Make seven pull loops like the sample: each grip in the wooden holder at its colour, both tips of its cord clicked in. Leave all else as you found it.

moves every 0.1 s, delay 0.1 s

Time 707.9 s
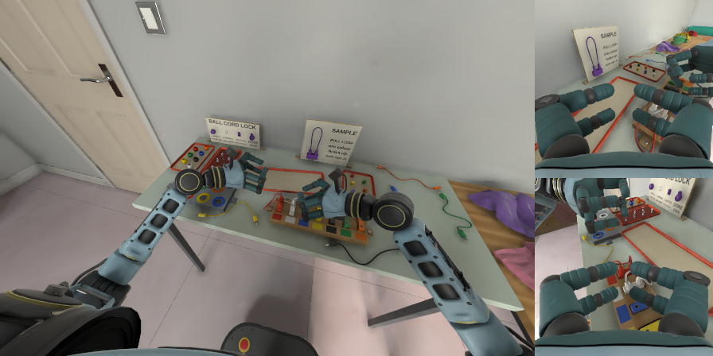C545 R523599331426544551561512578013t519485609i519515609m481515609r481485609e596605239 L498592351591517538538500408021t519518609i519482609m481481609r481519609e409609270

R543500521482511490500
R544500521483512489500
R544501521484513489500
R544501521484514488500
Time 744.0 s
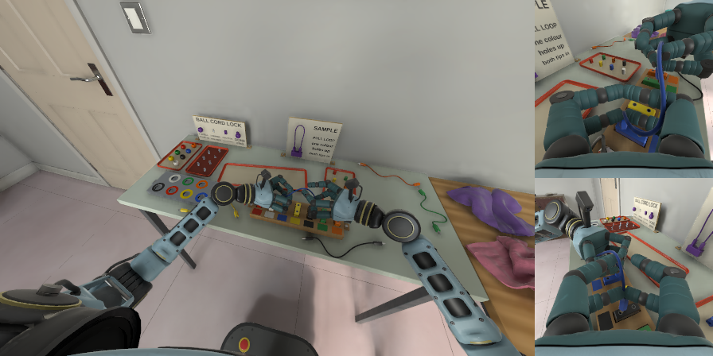C545 R531598335423524560561500579017t519483631i519517631m481507609r481494609e599606234 L521607343595525520521501402000t519504607i519494608m481493609r481507609e420610276

L500499499t500512502i500487502m500489500r500511500
Lt500511502m500488501r500512501
L500497498
L498496494m500497501r500503501
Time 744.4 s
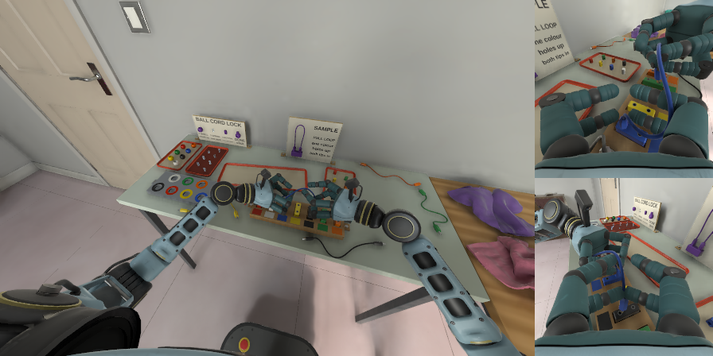C546 R534599333423524559560500580017t519483631i519517631m481507609r481494609e603606232 L524607341594525521522500402014t519515608i519485609m481484608r481515608e424611272

L497495489
L494492481i500499500
R499500500 L492488477
R492495507 L485481479499498502500
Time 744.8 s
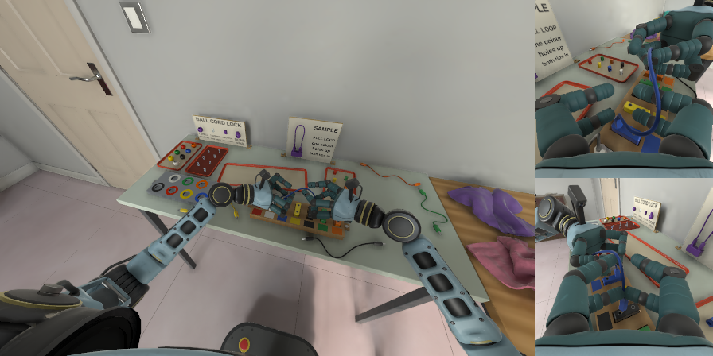C546 R534599333423524559560500580017t519483631i519517631m481507609r481494609e603606232 L523606338595524522522500403020t519518609i519482609m481481609r481519609e422610271

R484488516500499500500 L477476488498495504500
R474480527500497500500 L466477503497492506500
R466476533500496499500 L457481518496489507500
R457477533500495499500 L451487528496488507500
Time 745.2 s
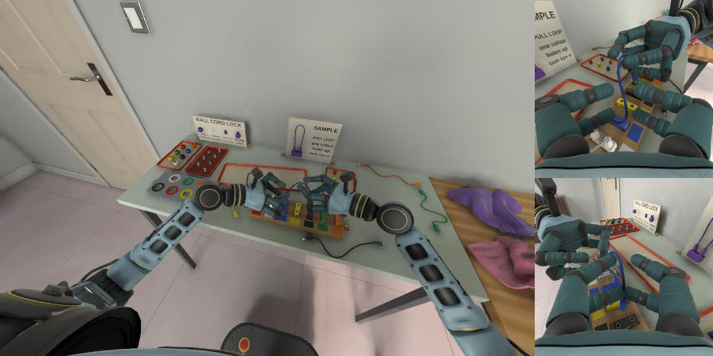C546 R530595338422524558559500580017t519483631i519517631m481507609r481494609e601606239 L517599334592528526527499404021t519518609i519481609m481481609r481519609e415608268

R449483528500496499500 L448490532496486507500
R443493518500496500500 L447492533497486507500
R442504507500496500500 L447492533497485507500
R452514494500495500500 L447492533498485507500
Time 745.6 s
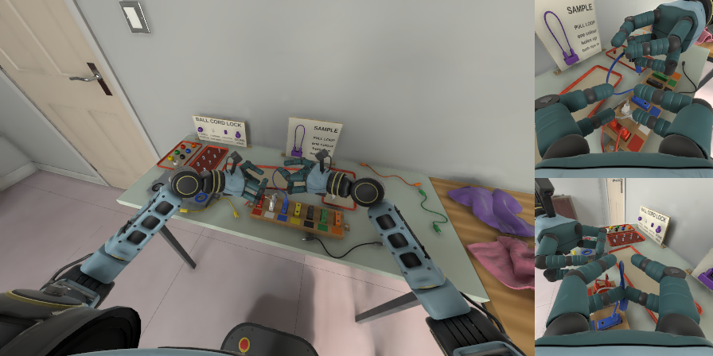C546 R514589347419525553555500584017t519483631i519517631m481507609r481494609e592604255 L500595343585537537541497409021t519518609i519481609m481481609r481519609e407602269

R467520485500495500500 L446492533498485506500
R492521478500495500500 L446492533499484505500
R514519475500496500500 L448492532499484505500
R528518475500497500500 L455494528500486504500
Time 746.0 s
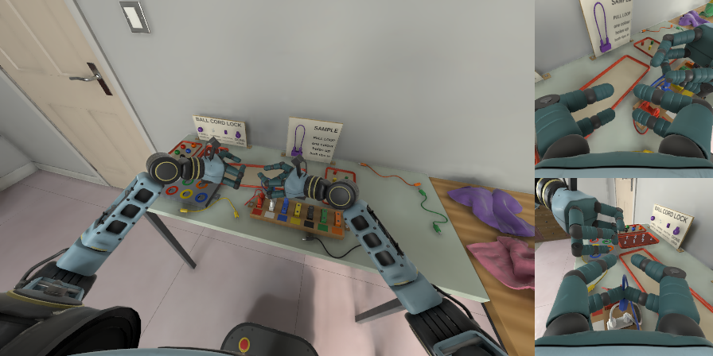C546 R502594344416525549550500586017t519483631i519517631m481507609r481494609e586606256 L482592355575544549556498417021t519518609i519481609m481481609r481519609e402597269

R531518478500497500500 L465495521500489503500
R524517484 L478498513
R515515490
R508511496
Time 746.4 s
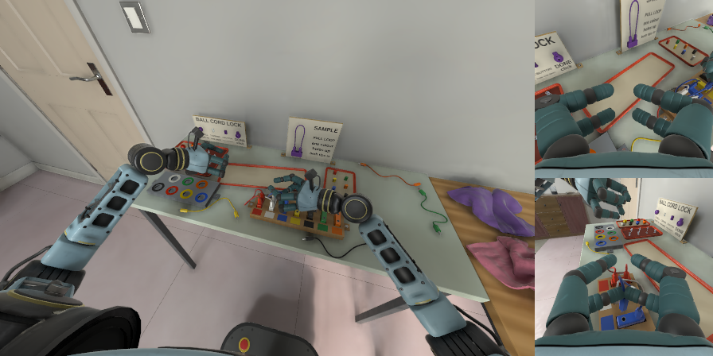C546 R511600337415525546547500588017t519483631i519517631m481507609r481494609e593608247 L469590363566547558566500425021t519518609i519481609m481481609r481519609e399594269

hold
R501503499
hold
hold
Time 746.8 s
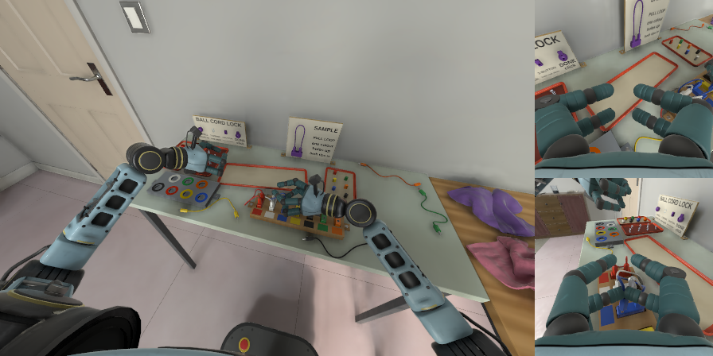C546 R513602336414525546547500588017t519483631i519517631m481507609r481494609e594608245 L468590364566547559567500426021t519518609i519481609m481481609r481519609e399594269

hold
hold
R501500498 L501501499
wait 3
R500500499
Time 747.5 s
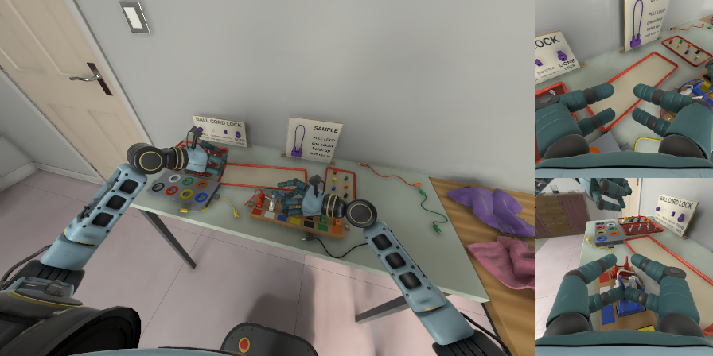C546 R513602336414525546547500588017t519483631i519517631m481507609r481494609e594608245 L468590364566547559567500426021t519518609i519481609m481481609r481519609e399594269

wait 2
R497502501
R495504504
R495506504
R496506503
R498506501
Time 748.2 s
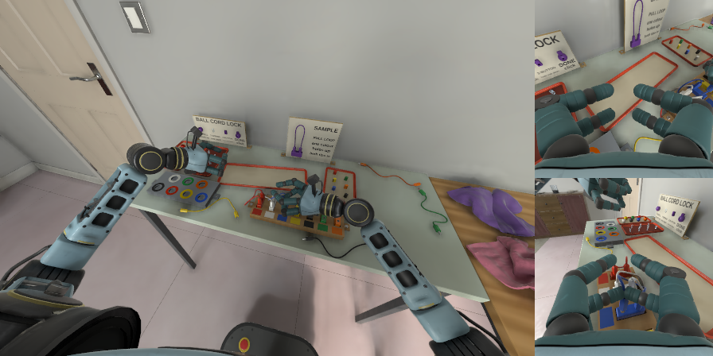C546 R512603337414525545547500588017t519483631i519517631m481507609r481494609e593608246 L468590364566547559567500426021t519518609i519481609m481481609r481519609e399594269

R498506500
R499506500
R499506500
R500505499
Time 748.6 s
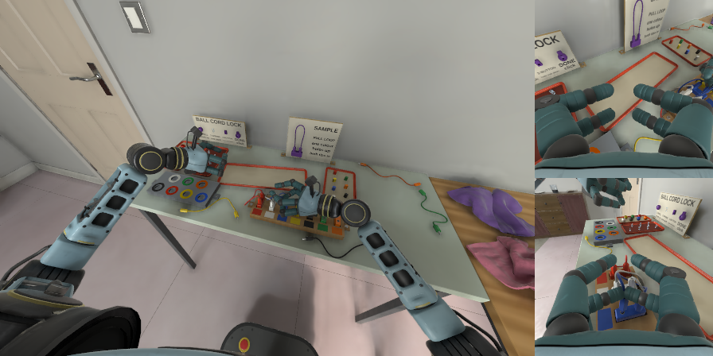C546 R511605338414525545547500588017t519483631i519517631m481507609r481494609e592609246 L468590364566547559567500426021t519518609i519481609m481481609r481519609e399594269

R500504499
R501503497
R502502496
R503502494
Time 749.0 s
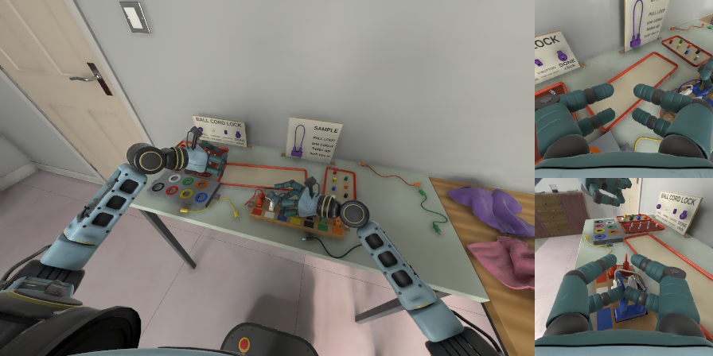C546 R511606338414525546547500588017t519483631i519517631m481507609r481494609e592609246 L468590364566547559567500426021t519518609i519481609m481481609r481519609e399594269

R503502494
R503502495
hold
hold
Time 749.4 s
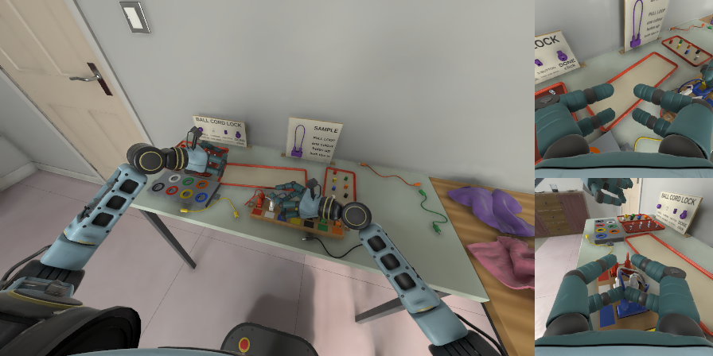C546 R511606336415525546547500588017t519483631i519517631m481507609r481494609e593609245 L468590364566547559567500426021t519518609i519481609m481481609r481519609e399594269

hold
R501503497
R502503496
R502506497
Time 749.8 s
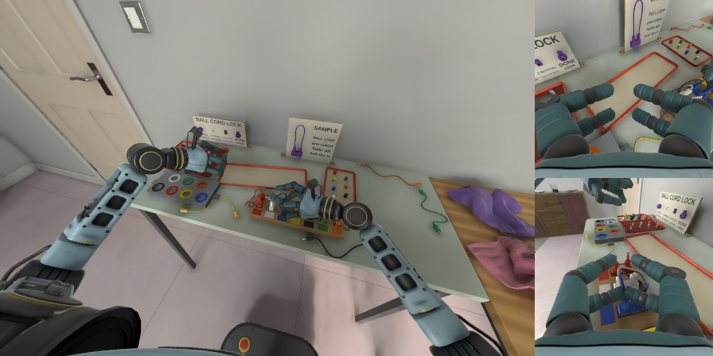C546 R512606336414525546547500588017t519483631i519517631m481507609r481494609e593609244 L468590364566547559567500426021t519518609i519481609m481481609r481519609e399594269

R502509498
R501511499
R501512499
R500512499
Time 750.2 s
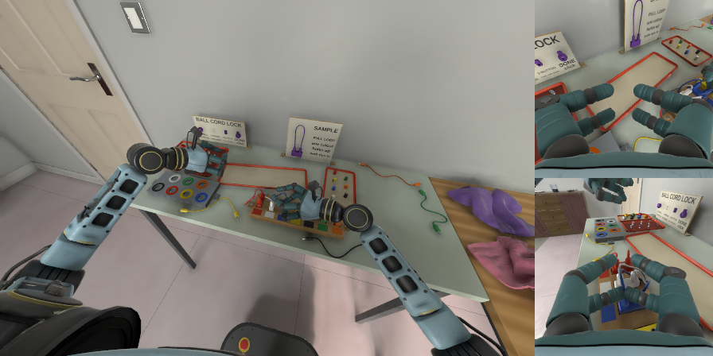C545 R509606338415525547548500588017t519483631i519517631m481507608r481494608e588609245 L465590366567547558566500425021t519518609i519481609m481481609r481519609e395593273

R500510499
hold
hold
hold
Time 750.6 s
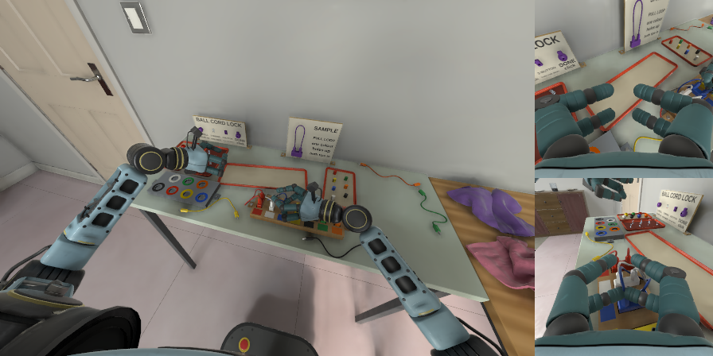C545 R509607338415525547548499588017t519483631i519517631m481507608r481494608e588609245 L465590367567547558566500425021t519518609i519481609m481481609r481519609e395593273

R500506499t500487494i500514490m500501501r500499501
R500504499t500488482i500512482
R501502499
R500501499t500498487i500502487
R500500499t500504492i500497491
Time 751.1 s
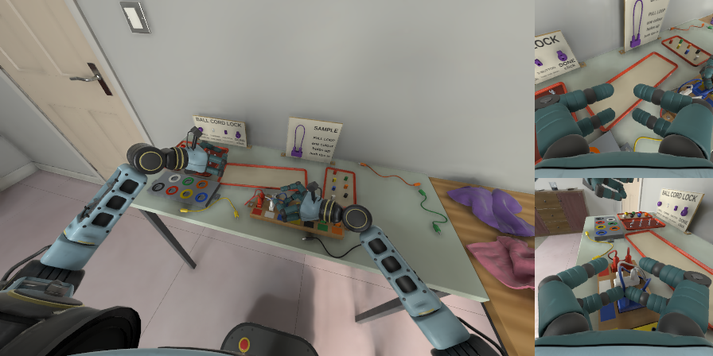C545 R509607338415525547548499588038t519473617i519527618m481509610r481492610e588609245 L465590367567547558566500425021t519518609i519481609m481481609r481519609e395593273

R500499498t500507495i500494494m500499499
Rt500509497i500492497
R500499499t500506499i500490499
Rt500505500i500495500
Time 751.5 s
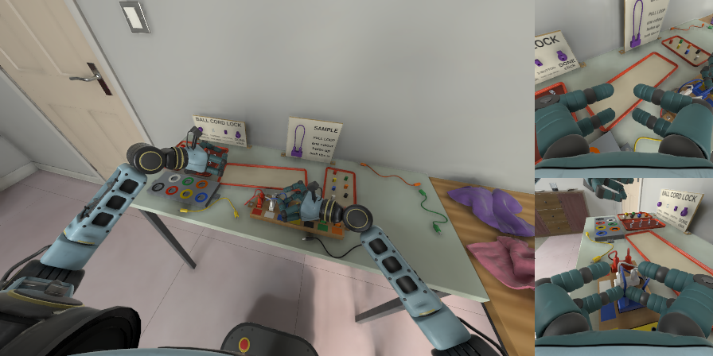C546 R512607335415525545547500588028t519479609i519523609m481509610r481492610e593609243 L468590364566547559567500426021t519518609i519481609m481481609r481519609e399594269

R500499498t500504500i500495500
R499497494m500506499r500492499
R497495488m500507499r500491498
R495491481r500491498
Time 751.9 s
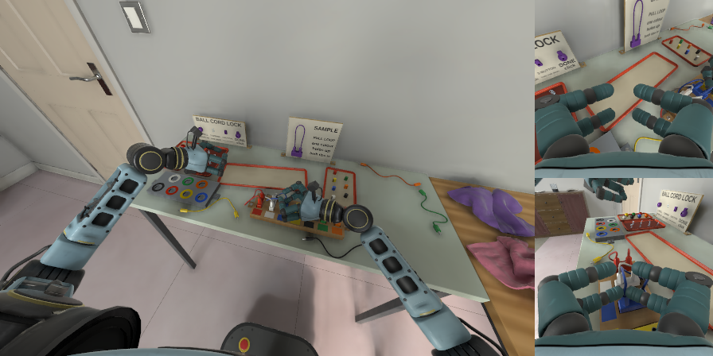C546 R512607335414525546547500588015t519485609i519516609m481510610r481491610e593609243 L468590364566547559567500426021t519518609i519481609m481481609r481519609e399594269

R494488475499500500500m500502500r500497500
R497483477495501496500r500500501
R503481482490502492500m500499500r500502501
R511483493486503489500
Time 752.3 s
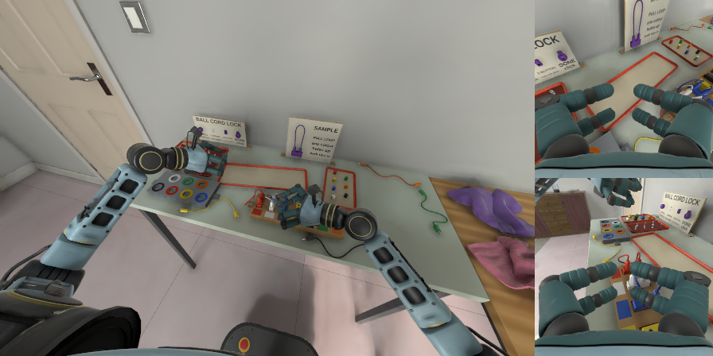C546 R511603328415526546547501588014t519485609i519515609m481516609r481484609e595609240 L468590364566547559567500426021t519518609i519481609m481481609r481519609e399594269

R518488502484505487500r500501500
R522493508483506486500
R523496510483507485500
R524498510483507485500
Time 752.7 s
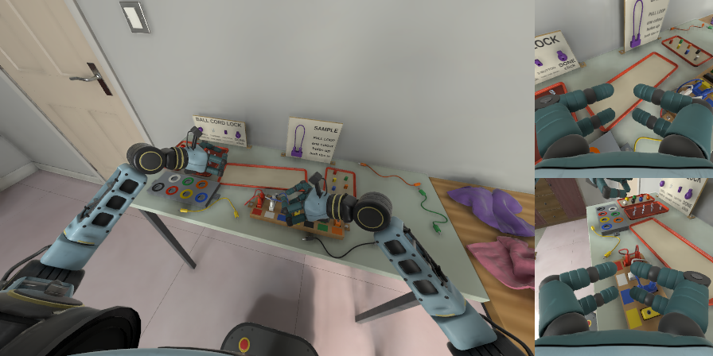C546 R516599328422545544552508585014t519485609i519515609m481515609r481485609e599605246 L468590364566547559567500426021t519518609i519481609m481481609r481519609e399594269

R525499510484508485500
R526499510484508485500
R526500510484509484500
R526500510485509484500
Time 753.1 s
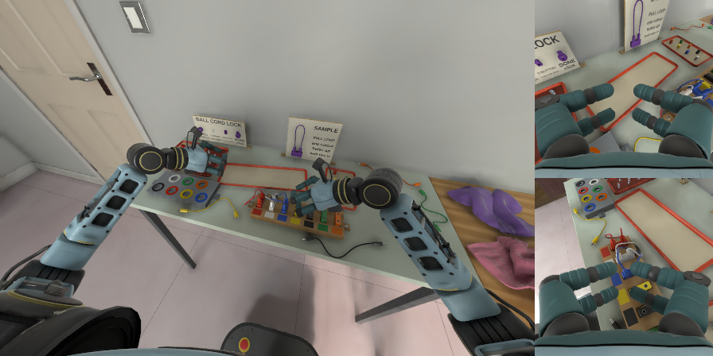C546 R524599331435565539561514578014t519485609i519515609m481515609r481485609e601598255 L468590364566547559567500426021t519518609i519481609m481481609r481519609e399594269

R527501510485510484500
R527501510486511484500
R527501509486511483500
R527501509487511483500
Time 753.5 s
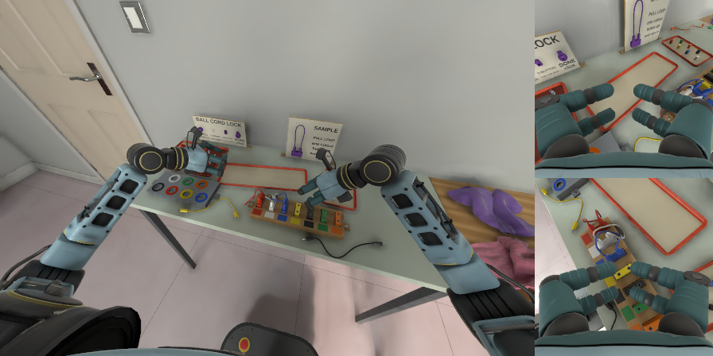C546 R533599335452581533572515568014t519485609i519515609m481515609r481485609e600591263 L468590364566547559567500426021t519518609i519481609m481481609r481519609e399594269

R528501509488511483500
R528501509489512483500
R528501509489512483500
R524500507491510485500e496478516
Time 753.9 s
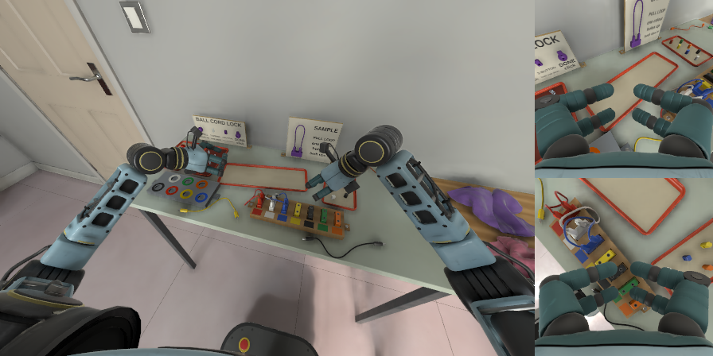C546 R543600338473593525582509556014t519485609i519515609m481515609r481485609e599584270 L468590364566547559567500426021t519518609i519481609m481481609r481519609e399594269

R519500505493508488500e499480512
R512500503496505492500
R506500501
hold
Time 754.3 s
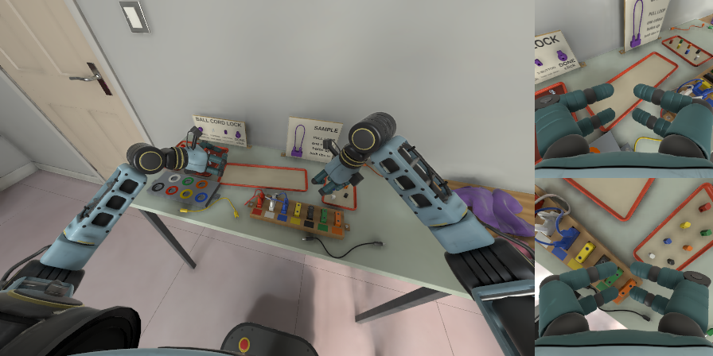C546 R550599340489598518588501547014t519485609i519515609m481515609r481485609e598578274 L468590364566547559567500426021t519518609i519481609m481481609r481519609e399594269

hold
hold
B500502500
B498510500
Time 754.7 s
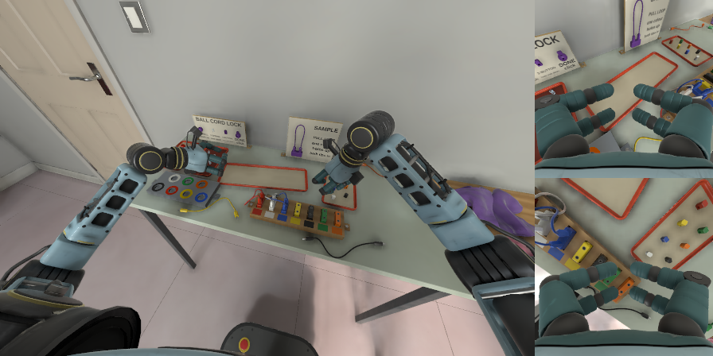C546 R550599340491598518589500546014t519485609i519515609m481515609r481485609e598577275 L468590364566547559567500426021t519518609i519481609m481481609r481519609e399594269

B496521500
B493533500
B492542500
B490551500
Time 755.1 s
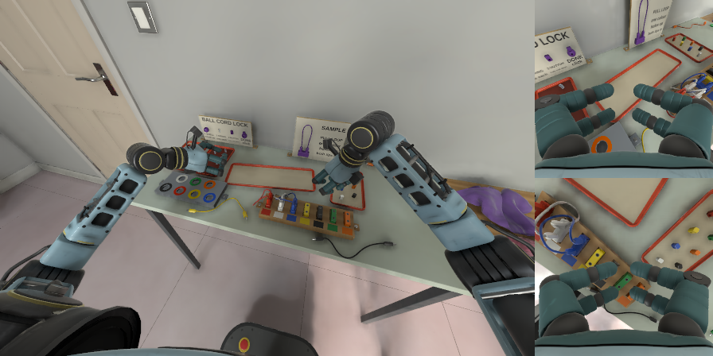C545 R545601341491598518589500545014t519485609i519515609m481515609r481485609e594578275 L463592365566547558566500425021t519518609i519481609m481481609r481519609e395595271

B489557500
B488562499
B487564499
B487565500
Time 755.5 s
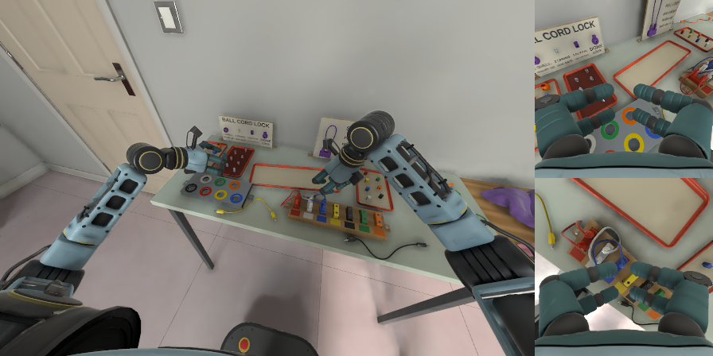C545 R545601338491598518589500546014t519485609i519515609m481515609r481485609e596579272 L463592362566547558566500425021t519518609i519481609m481481609r481519609e397596268

B487564500
B488560500
B489554499
B491547500
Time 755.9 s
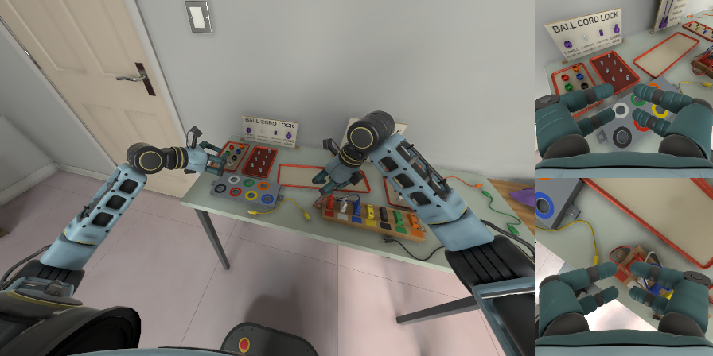C546 R542602340491598518589500545014t519485609i519515609m481515609r481485609e591580274 L460593365567547558565500424021t519518609i519481609m481481609r481519609e392597271

B492538500
B494528500
B497517500
hold
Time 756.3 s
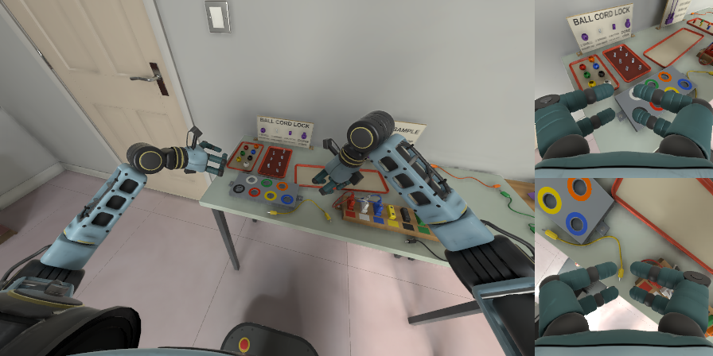C545 R547602339491598518589500546014t519485609i519515609m481515609r481485609e595580273 L465593363567547558566500425021t519518609i519481609m481481609r481519609e397597269

hold
L502500499
hold
hold
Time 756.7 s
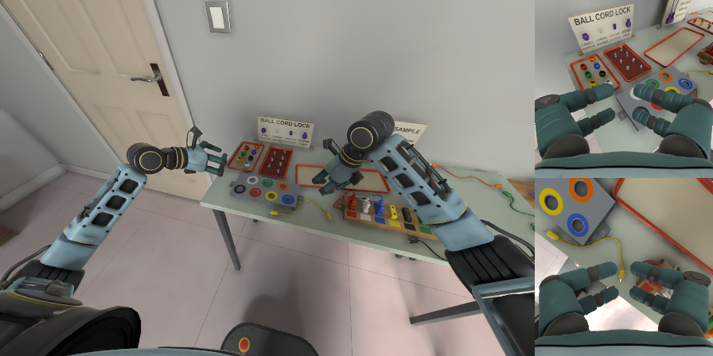C545 R548603340491598518589500546014t519485609i519515609m481515609r481485609e594580273 L466593364566547558566500425021t519518609i519481609m481481609r481519609e395597269

hold
hold
R500509499
R500519498
R500533498
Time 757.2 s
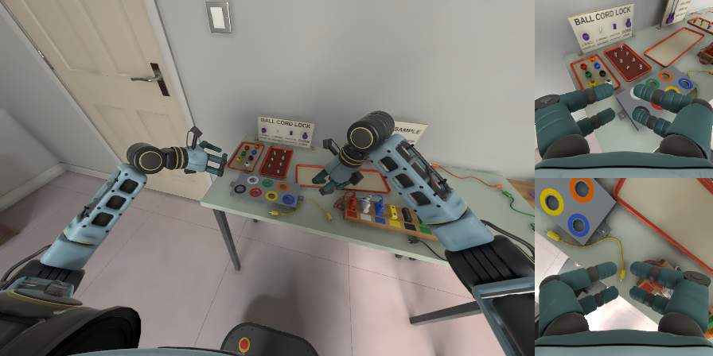C545 R548603340491598518589500546014t519485609i519515609m481515609r481485609e595580273 L466593364566547558566500425021t519518609i519481609m481481609r481519609e396597269

R500541498
R499541498
R500534498
R500522498
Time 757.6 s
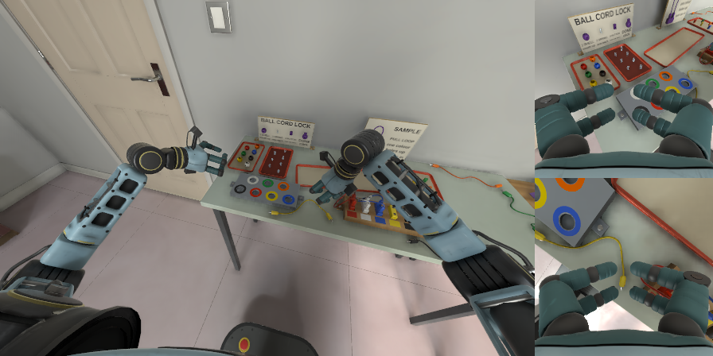C545 R548614339491598518589500546014t519485609i519515609m481515609r481485609e595585270 L466593364566547558566500425021t519518609i519481609m481481609r481519609e396597269

hold
hold
hold
hold
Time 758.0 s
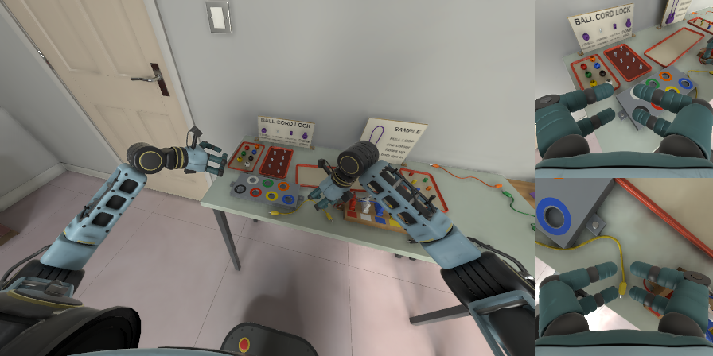C545 R548620339491598518589500546014t519485609i519515609m481515609r481485609e595588269 L466593364566547558566500425021t519518609i519481609m481481609r481519609e396597269

R500509499
R500517499
R500524499
R500526499501500501500
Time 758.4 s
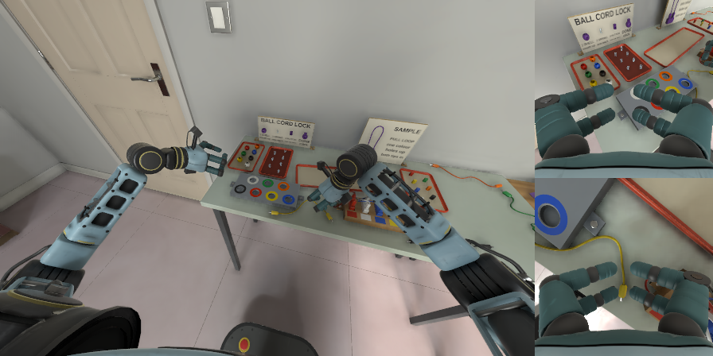C545 R548623339491598518589500546014t519485609i519515609m481515609r481485609e595588268 L466593364566547558566500425021t519518609i519481609m481481609r481519609e396597269

R500522499
R500517498
hold
R500505499
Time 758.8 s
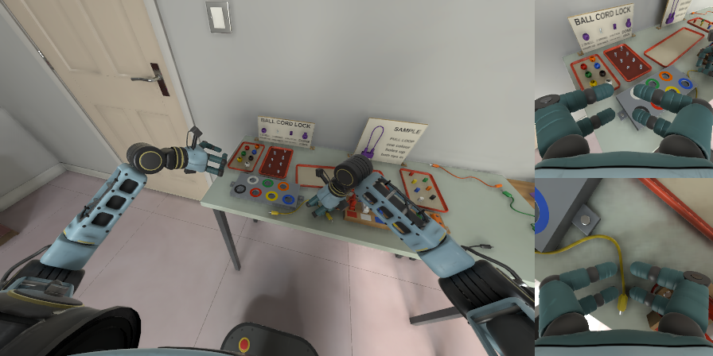C545 R547630339490598519589501546014t519485609i519515609m481515609r481485609e595591266 L466593364566547558566500425021t519518609i519481609m481481609r481519609e396597269

hold
Rm500500501
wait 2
Rt500504500i500495500m500496501r500504501
hold
Rt500505501i500495500m500496501r500504501
Rt500505500i500495500m500496501r500504501
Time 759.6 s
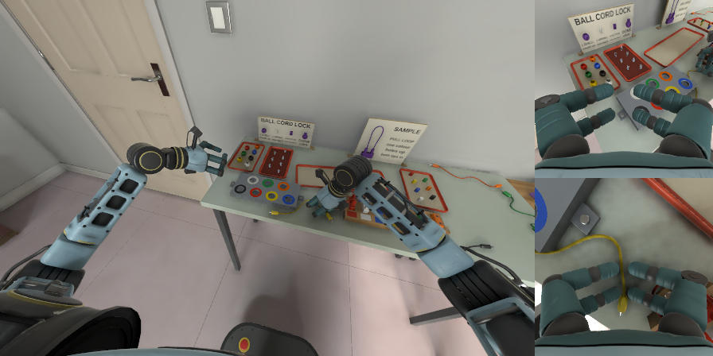C545 R548630339490598519589500546010t519487609i519513609m481513608r481487608e595591267 L466593364566547558566500425021t519518609i519481609m481481609r481519609e396597269

Rt500505500i500495500m500496501r500504501
Rt500505500i500495500m500496501r500504501
R500500499t500505500i500495500m500496501r500504501
R500495499t500505500i500495500m500496501r500504501
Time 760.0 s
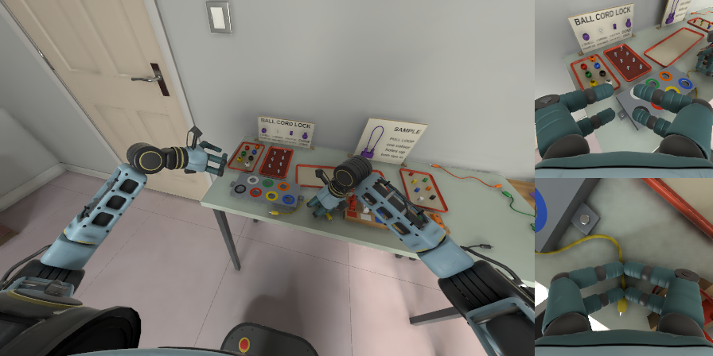C545 R548630339490598519589500546000t519493609i519507609m481508608r481492608e595591267 L466593364566547558566500425021t519518609i519481609m481481609r481519609e396597269

R500486499t500506499i500494499m500495500r500505500
R500475500502500501500i500493498m500500499r500506499
R498463499503500502500t500503497i500495496m500496497r500504497e505487506
R494454499504499503500t500507493i500488490m500489492r500510492
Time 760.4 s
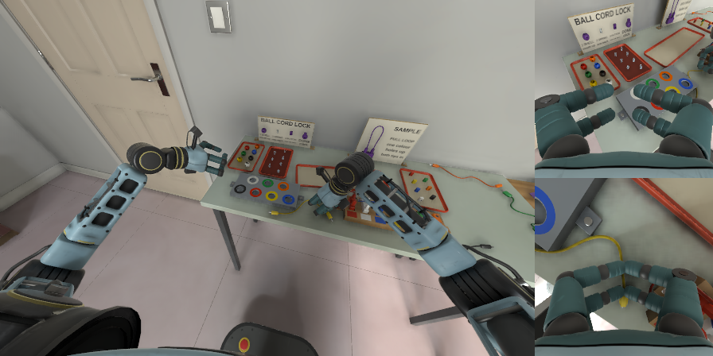C545 R547626339490598519589500546000t519496612i519507612m481507611r481493611e595590267 L466593364566547558566500425021t519518609i519481609m481481609r481519609e396597269

R486450499506498504500t500512489i500482483m500482485r500516485
R474451498507497505500t500515486i500478477m500479479r500520479
R462454497507497505500m500480480
R453457497508497506500r500519480
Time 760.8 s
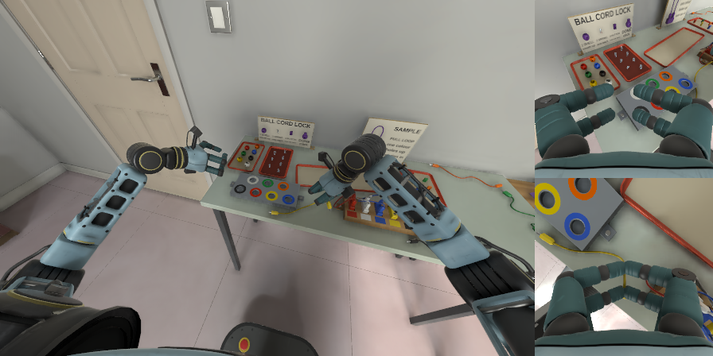C545 R543611339486596525588501547000t519497610i519506611m481506610r481495610e596586269 L466593364566547558566500425021t519518609i519481609m481481609r481519609e396597269

R449461496508498506500
R448462496508498506500
R448462496508498506500
R448462496508497506500
